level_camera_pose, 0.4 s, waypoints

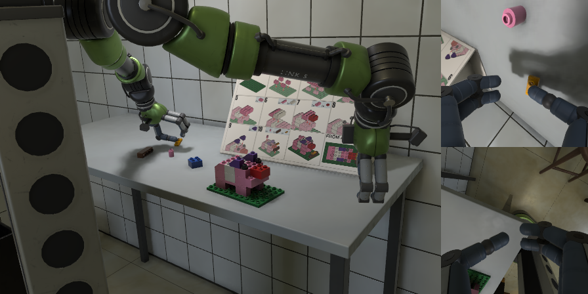R 242 322 656, 0 100 0, -16 0 -99, 14, tips 0 -16 129, 12 15 130, -12 15 130. L -144 363 1227, 69 72 4, -63 57 52, 36, tips 0 27 130, 12 -26 131, -12 -26 131. Base. Camera 1138, -2 31 95, 100 6 0
R561580414500600500484500401014t500500500i500500500m500500500 L464591557569572504437557552036t500500500i500500500m500500500 B500500500

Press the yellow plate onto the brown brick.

R561580414500600500484500401013t500501500 L464593557568573504436557552036
